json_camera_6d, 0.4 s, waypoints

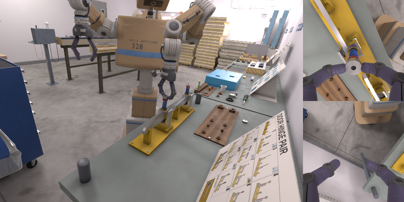R -323 -211 783, -8 90 42, 99 13 -9, 50, tips 0 -33 146, 0 33 147. L 68 -15 776, -7 90 42, -48 -40 78, 23, tips 0 20 130, 0 -19 130. Base. Camera 1311, 8 -90 -42
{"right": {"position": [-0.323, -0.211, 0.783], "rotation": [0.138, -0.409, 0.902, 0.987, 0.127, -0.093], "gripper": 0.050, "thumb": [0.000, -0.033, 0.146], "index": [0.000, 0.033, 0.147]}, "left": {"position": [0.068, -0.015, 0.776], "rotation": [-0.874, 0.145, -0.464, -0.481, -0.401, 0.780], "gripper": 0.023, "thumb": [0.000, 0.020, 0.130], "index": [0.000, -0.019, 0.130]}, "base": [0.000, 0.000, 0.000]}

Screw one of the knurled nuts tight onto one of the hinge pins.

{"right": {"position": [-0.323, -0.211, 0.783], "rotation": [0.138, -0.409, 0.902, 0.987, 0.128, -0.093], "gripper": 0.050, "thumb": [0.000, -0.034, 0.146], "index": [0.000, 0.033, 0.147]}, "left": {"position": [0.068, -0.015, 0.776], "rotation": [-0.876, 0.139, -0.463, -0.476, -0.407, 0.779], "gripper": 0.027, "thumb": [0.000, 0.024, 0.130], "index": [0.000, -0.023, 0.130]}, "base": [0.000, 0.000, 0.000]}
